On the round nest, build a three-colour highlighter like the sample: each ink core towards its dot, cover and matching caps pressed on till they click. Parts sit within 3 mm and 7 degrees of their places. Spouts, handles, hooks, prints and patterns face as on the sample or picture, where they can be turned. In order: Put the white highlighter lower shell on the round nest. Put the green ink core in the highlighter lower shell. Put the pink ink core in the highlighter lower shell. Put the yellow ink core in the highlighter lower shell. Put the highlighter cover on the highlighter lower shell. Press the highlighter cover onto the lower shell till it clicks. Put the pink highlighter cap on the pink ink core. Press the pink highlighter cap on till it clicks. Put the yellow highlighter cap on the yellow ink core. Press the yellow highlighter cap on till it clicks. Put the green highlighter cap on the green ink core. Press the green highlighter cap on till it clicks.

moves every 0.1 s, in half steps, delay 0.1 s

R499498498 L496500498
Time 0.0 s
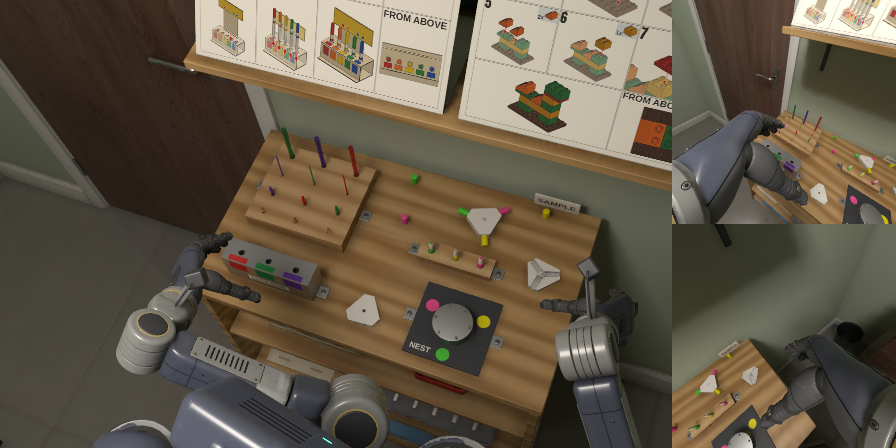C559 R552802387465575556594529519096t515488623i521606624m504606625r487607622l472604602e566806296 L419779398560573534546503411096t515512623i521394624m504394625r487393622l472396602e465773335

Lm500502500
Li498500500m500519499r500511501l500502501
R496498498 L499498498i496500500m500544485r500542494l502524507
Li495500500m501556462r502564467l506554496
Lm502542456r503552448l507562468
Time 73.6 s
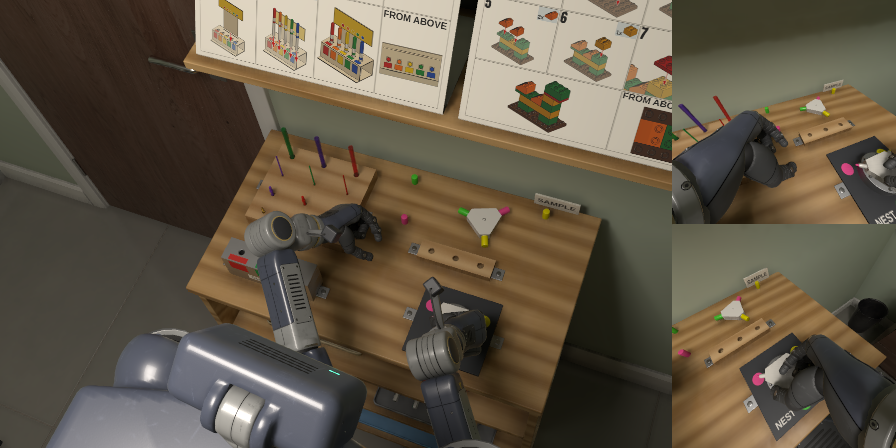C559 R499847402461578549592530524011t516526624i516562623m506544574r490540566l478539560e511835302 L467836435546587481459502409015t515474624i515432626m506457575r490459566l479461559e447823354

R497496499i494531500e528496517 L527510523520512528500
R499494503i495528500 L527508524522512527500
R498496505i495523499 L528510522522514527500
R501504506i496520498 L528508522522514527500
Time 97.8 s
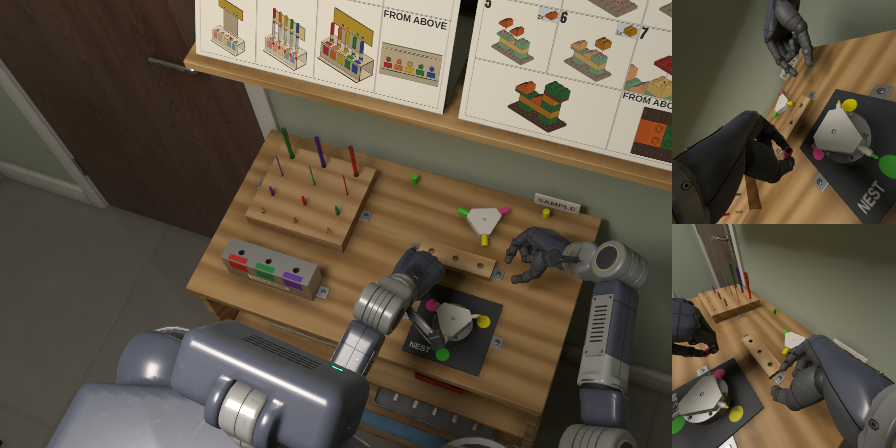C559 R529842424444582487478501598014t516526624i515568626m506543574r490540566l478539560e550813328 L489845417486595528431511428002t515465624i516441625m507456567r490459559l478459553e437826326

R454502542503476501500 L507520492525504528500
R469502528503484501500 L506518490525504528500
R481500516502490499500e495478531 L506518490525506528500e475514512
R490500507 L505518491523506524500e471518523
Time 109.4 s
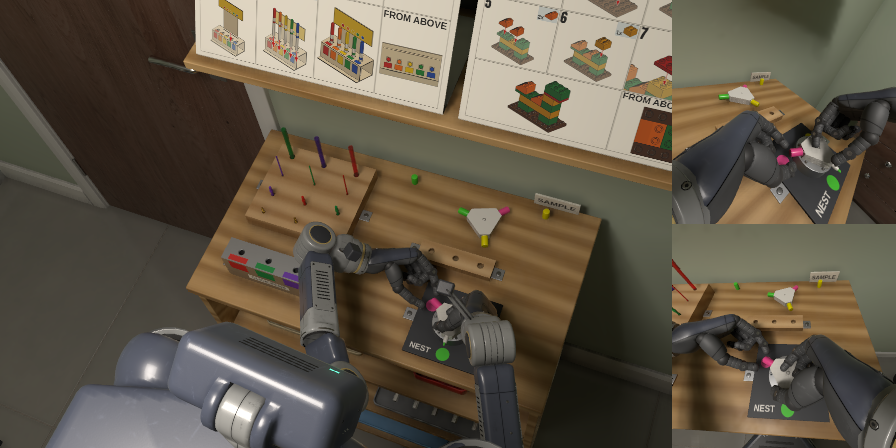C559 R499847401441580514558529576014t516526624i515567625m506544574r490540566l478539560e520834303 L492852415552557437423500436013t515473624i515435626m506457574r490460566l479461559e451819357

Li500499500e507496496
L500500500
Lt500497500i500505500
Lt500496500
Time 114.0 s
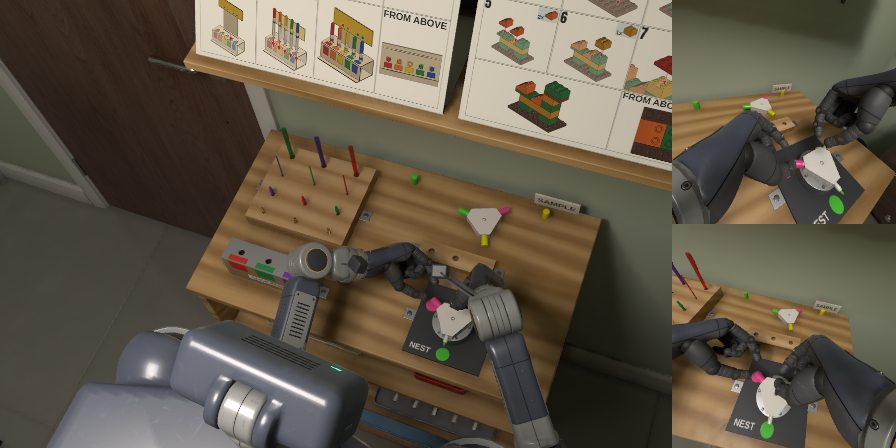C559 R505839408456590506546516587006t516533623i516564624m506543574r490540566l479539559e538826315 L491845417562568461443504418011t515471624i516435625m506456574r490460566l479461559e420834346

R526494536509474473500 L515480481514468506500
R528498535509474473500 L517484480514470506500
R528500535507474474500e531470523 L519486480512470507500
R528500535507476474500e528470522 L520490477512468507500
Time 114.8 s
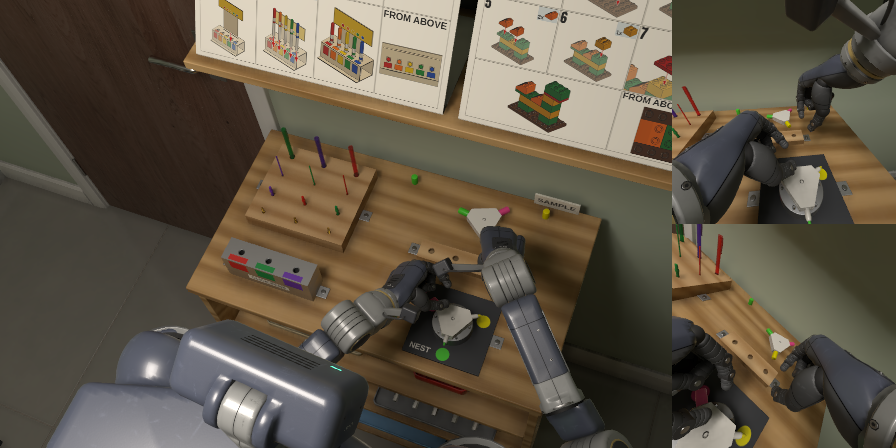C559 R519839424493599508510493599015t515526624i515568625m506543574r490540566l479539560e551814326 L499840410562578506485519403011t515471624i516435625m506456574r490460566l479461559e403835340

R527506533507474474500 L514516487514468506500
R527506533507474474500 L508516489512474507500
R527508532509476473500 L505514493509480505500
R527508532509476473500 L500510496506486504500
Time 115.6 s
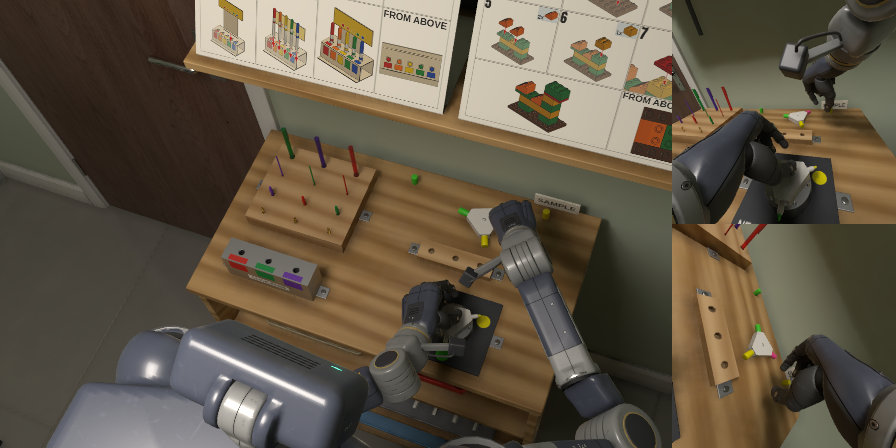C559 R533842440527593523466486593015t515526624i515568625m506543574r490540566l479539560e557804332 L503845407551579533512531406011t515471624i516435625m506456574r490460566l479461559e408835341

R527514532507474474500 L497514499
R527514532509474473500 L497516499
R527518532509474473500 L498518501t498502501
R528520531507474474500 L499520503t497504501
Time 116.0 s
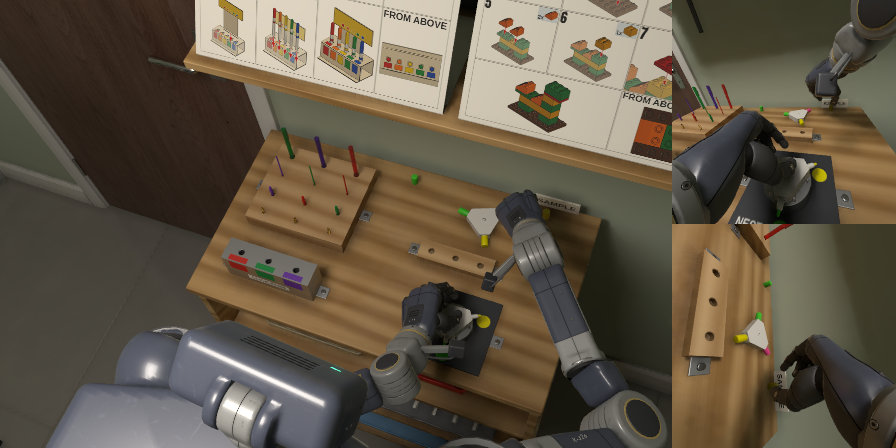C559 R540845448539585535446490584015t515526624i515568625m506543574r490540566l479539560e558800335 L503847407551579533513531406008t517468623i516435625m506456574r490460566l479461559e407835341

R526522530506476477500 Lt495506501
R521520525507478479500 L497518504t494509502
R519518520506482481500 Lt493510502
R512512512505488487500 Lt492511502
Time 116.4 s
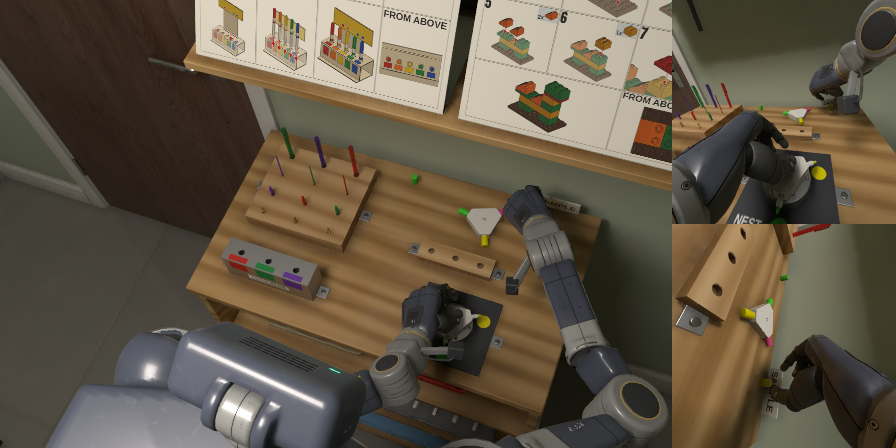C559 R546850455546575547431497572015t515526624i515568625m506543574r490540566l479539560e559795339 L503848407552579533512531406005t519466623i516435625m506456574r490460566l479461559e407835341

R505508506503492492500 Lt491513503
R502502504 Lt491514503
Lt490515503
Lt489516502
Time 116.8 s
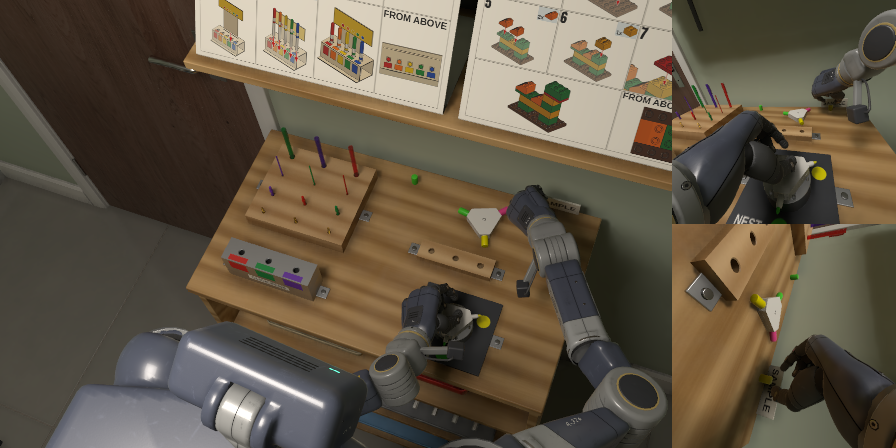C559 R548851457548571552426500567015t515526624i515568625m506543574r490540566l479539560e559793341 L503847407552579533513531406005t519466623i516435625m506456574r490460566l479461559e407835341

Lt488517502
Lt488518502
Lt487518502
R502500499 Lt487519502
Lt486520502
Lt486521501
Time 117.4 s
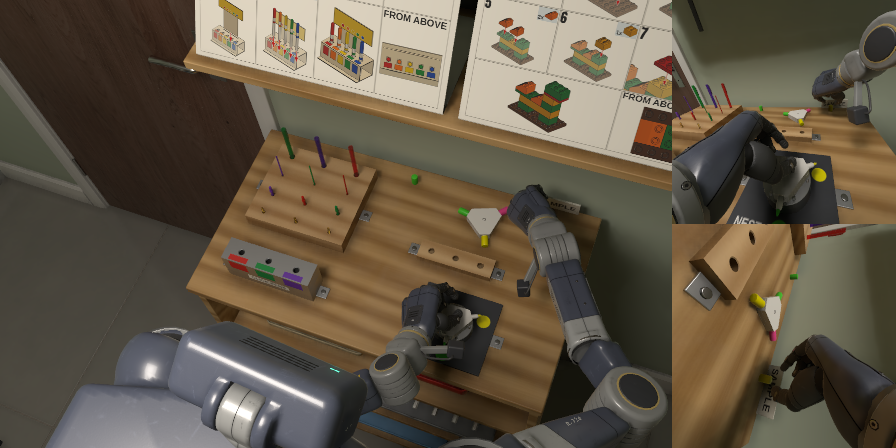C559 R548851457548571552426500567015t515526624i515568625m506543574r490540566l479539560e559793341 L503847407552579533513531406007t518467624i516435625m506456574r490460566l479461559e407835341

Lt485521501
Lt485522501
Lt485523501
R501508502
R504516507 Lt484524500
R506522508 Lt484524500
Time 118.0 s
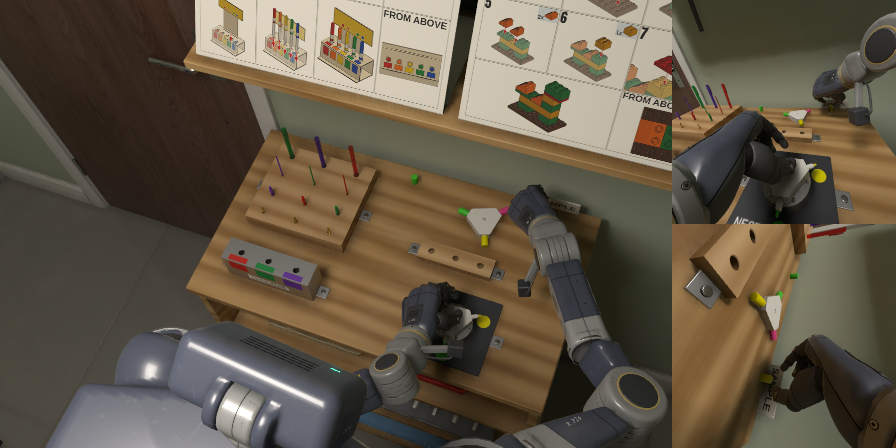C559 R549852457548571552426500567015t515526624i515568625m506543574r490540566l479539560e559793341 L503847407552579533513531406008t517468624i516435625m506456574r490460566l479461559e407835341

R506524508 Lt484525500
R506522508 Lt484525500
R505516506e491500513
R504510503 Lt483526500
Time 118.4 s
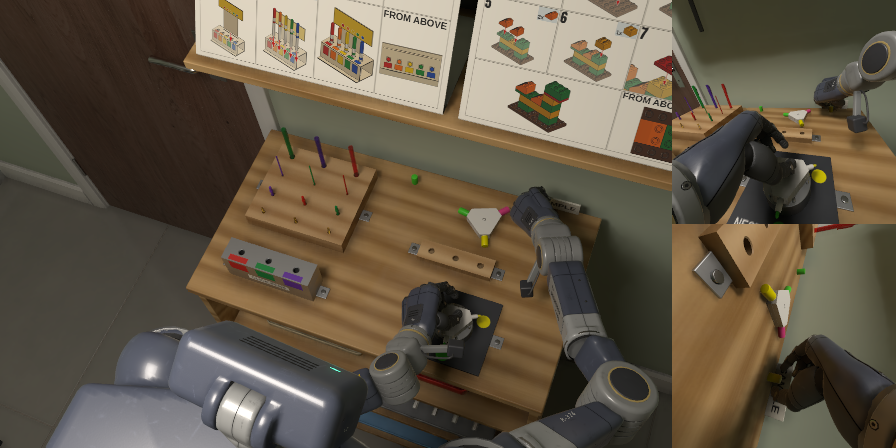C559 R550857459548571552426500567015t515526624i515568625m506543574r490540566l479539560e556794344 L503847407552578533513531406009t516469624i516435625m506456574r490460566l479461559e407835341

L497524499
Lt483527499
Rt500503500i500498500
Rt500506500i500495500
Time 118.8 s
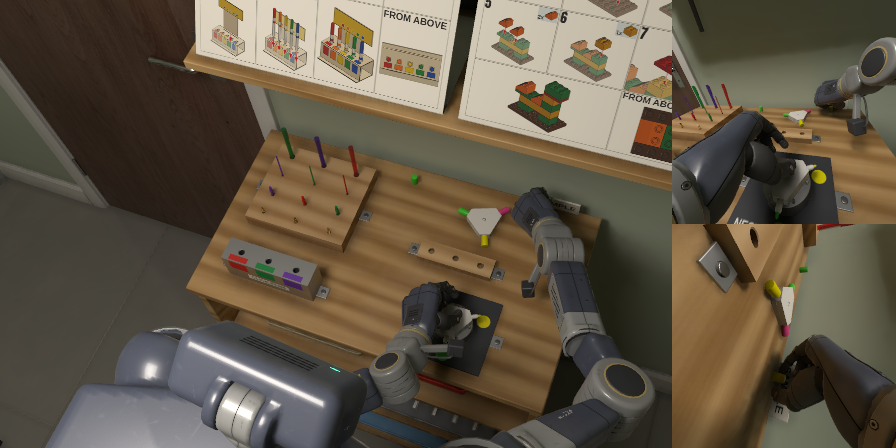C559 R551858460548571552426500567015t515526624i515568625m506543574r490540566l479539560e556794345 L503847407552578533513531406009t516470624i516435625m506456574r490460566l479461559e407835341

hold
Rt500505500i500495500 Lt483526500
Rt500504500i500495500
Rt500504500i500495500
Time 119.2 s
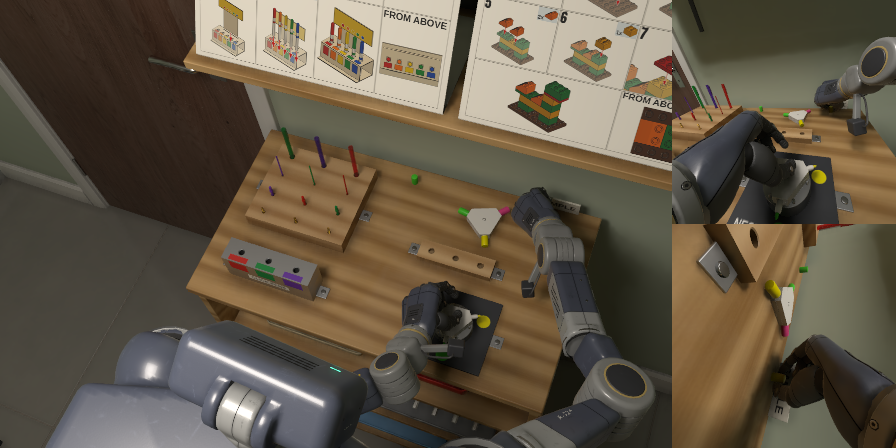C559 R551858459548571552426500567006t515532624i515562625m506543574r490540566l479539560e556794345 L503847408552578534513531406010t515470623i516435625m506456574r490460566l479461559e407835341

Rt500504500i501495500
Rt500501500i500498500
Rt501504498i501495498m500500499r500500499l500500499
Rt501506498i501494498m500500497r500500497l500500497
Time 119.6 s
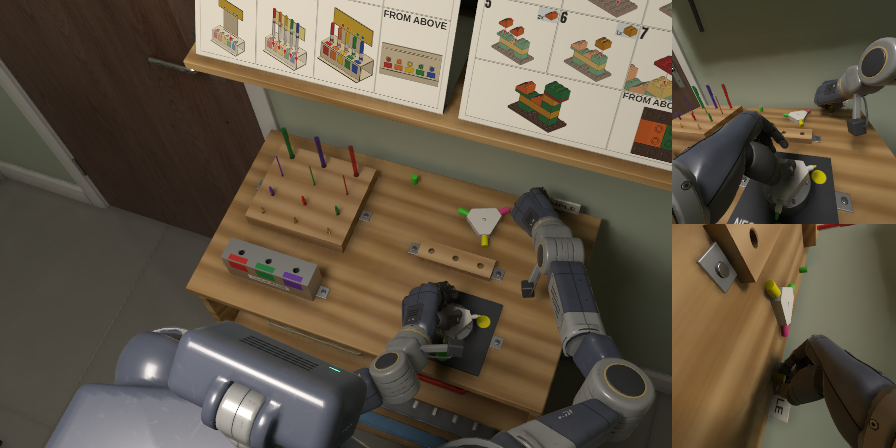C559 R551858459548571552426500567003t515533625i516559626m506543574r490540566l479539560e556794345 L503846408552578534513531406010t515470624i516435625m506456574r490460566l479461559e407835341

Rt501508498i501493498l501500497
Ri501494499m500500497r500500497
Rm500500497r500500497l501501498
Rt501506498i501494498m500500497l500500498
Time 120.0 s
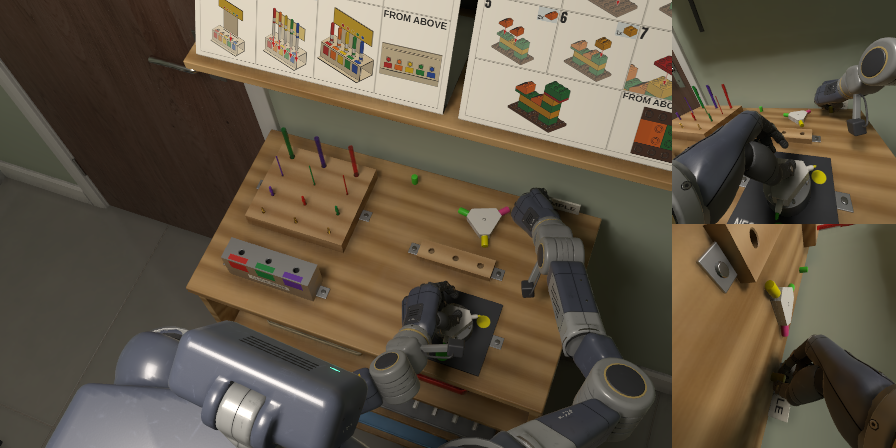C559 R551858459548571552426500567001t515535624i516558626m506544571r490540563l479539557e556794345 L503846408552578534513531406010t515470624i516435625m506456574r490460566l479461559e407835341

hold
Rm500500497r500501498l500501498
R499490498499500503500
R497480495498502505500
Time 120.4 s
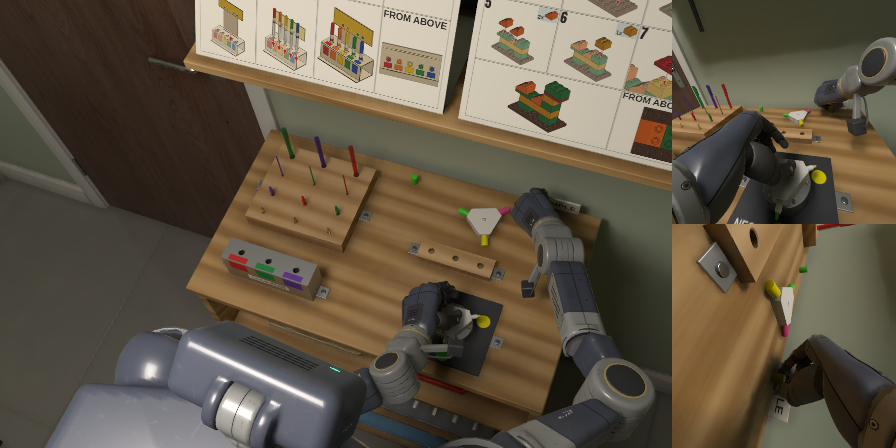C559 R551858459547571552426500567002t515534624i516558626m506544567r490540560l479540554e556794345 L503846408552578534513531406010t515470624i516435625m506456574r490460566l479461559e407835341

R495472485495504513500
R489468472490504525500
R487468464489504532500
R484476459489506537500
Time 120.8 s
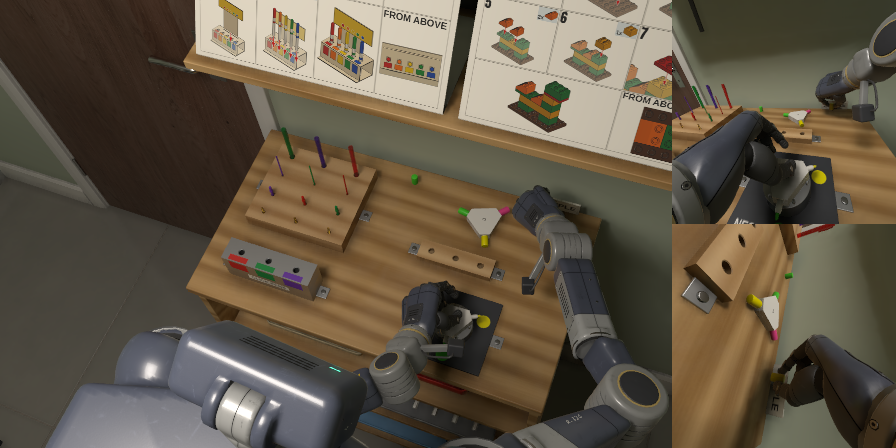C559 R549852455538579547428493569002t515534624i516558625m506544567r490541560l479541554e559792341 L503846408552578533513531406010t515471624i516435625m506456574r490460566l479461559e407835341

R484482454489506537500 Lt484525499
R483486452488506535500e517506463
R483490452486506536500e514508464
R483492452486506536500e509514464
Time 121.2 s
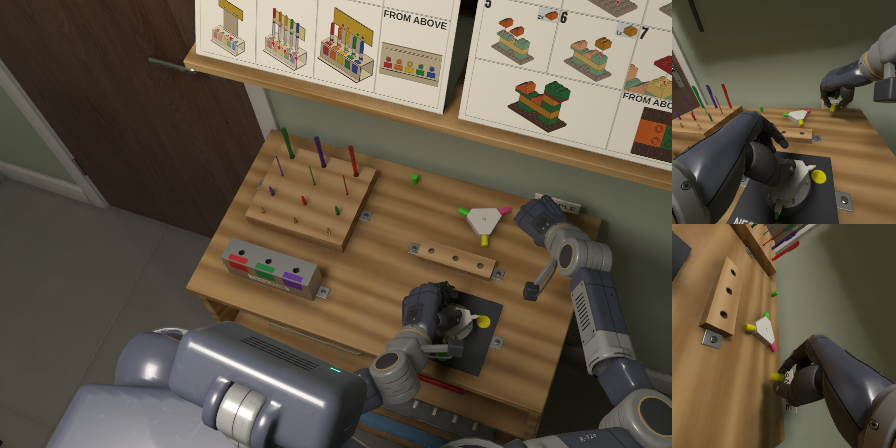C559 R545849445517591539435481574002t515534624i516558625m506544567r490541560l479541554e563794333 L503847407552578533513531406010t515470623i516435625m506456574r490460566l479461559e407835341

R482494453489506537500e505518464 Lt485525500
R482498453489506537500
R482500453488506535500
R482502453486506536500
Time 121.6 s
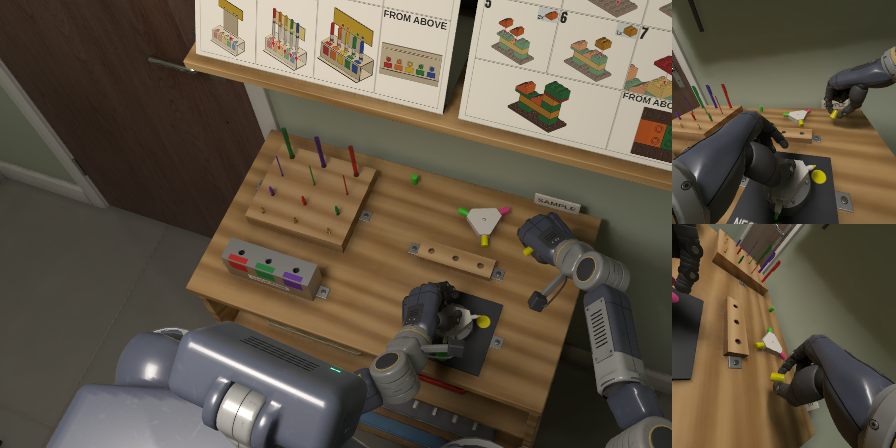C559 R540848434493595530445471579002t515534624i516558625m506544567r490541560l479541554e565797325 L503847407552578533513531406010t515470623i516435625m506456574r490460566l479461559e407836341

R482502453486506536500 Lt486525501
R480504454488506535500
R478504455489506537500e492522466
R478506455489506537500
